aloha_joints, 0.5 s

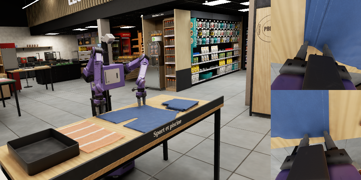R joints 145 -2 -20 129 43 -26 -43, 371 -348 829, 0 0 -100, 1 -100 0, 53. L joints 118 8 44 93 -41 -61 79, 487 37 829, 0 0 -100, 0 -100 0, 53. Torso joints 699. Base. Camera 1815 -1330 1361, -70 68 -20, 71 70 -7
[2.053, 0.143, 0.773, 1.625, -0.714, -1.068, 1.370, 0.56, 2.536, -0.034, -0.350, 2.245, 0.747, -0.457, -0.759, 0.56, 0.699, 0.000, 0.000, 0.000]

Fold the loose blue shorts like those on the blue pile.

[2.043, 0.137, 0.767, 1.620, -0.721, -1.057, 1.368, 0.56, 2.524, -0.025, -0.346, 2.241, 0.746, -0.442, -0.766, 0.56, 0.699, 0.000, 0.000, 0.000]
